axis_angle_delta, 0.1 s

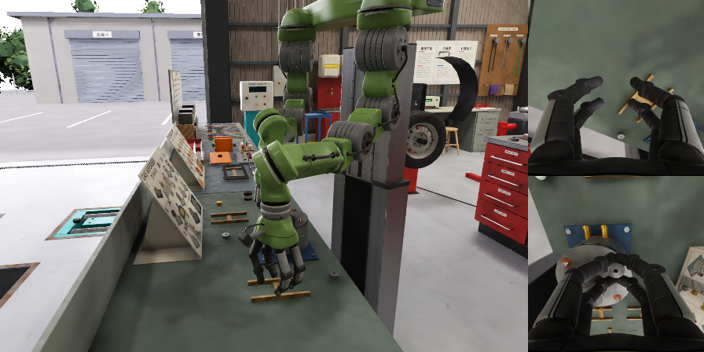R 371 99 133, 0 0 -100, 93 -36 0, 0, tips 19 -6 146, 18 5 147, -18 6 146, -18 -6 147. L 514 355 100, -1 0 -100, 18 -98 0, 37, tips 19 27 146, 18 -26 147, -18 -26 147, -18 27 146. Base. Camera 863 918 519, -48 -83 -28, -87 50 -1

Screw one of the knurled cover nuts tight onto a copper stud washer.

right position: 0.0 0.2 -0.4; thumb: 0.0 0.7 -0.4; index: 0.0 -1.1 -0.5; middle: 0.0 -1.1 -0.5; ring: 0.0 1.1 -0.5
left position: 0.0 0.0 0.0; gripper: 3.8; thumb: 0.0 0.0 0.0; index: 0.0 -0.1 0.0; middle: 0.0 0.0 0.0; ring: 0.0 0.0 0.0
base: 0.0 0.0 0.0
